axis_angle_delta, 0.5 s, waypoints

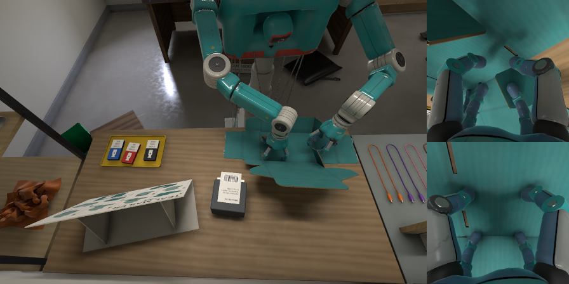R 504 -15 15, 0 0 -100, 75 66 0, 81, tips 0 -47 123, 47 0 123, 0 47 123, -47 0 123. L 511 147 60, 15 -32 -93, 16 94 -30, 45, tips 0 29 124, 29 0 123, 0 -29 123, -28 0 123. Base. Camera 935 -213 810, -52 -6 -85, 0 100 -7

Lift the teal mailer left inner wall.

right position: -0.2 -0.1 -1.0; rotation: -0.19 0.96 0.18 0.7; gripper: 8.0; thumb: 0.0 0.0 0.0; index: 0.0 0.0 0.1; middle: 0.0 0.0 0.0; ring: 0.2 0.0 0.1
left position: 0.7 4.2 0.2; rotation: 0.42 0.90 -0.12 8.0; gripper: 4.5; thumb: 0.0 0.1 0.0; index: -0.1 0.0 -0.1; middle: 0.0 0.0 0.0; ring: 0.0 0.0 0.0
base: 0.0 0.0 0.0
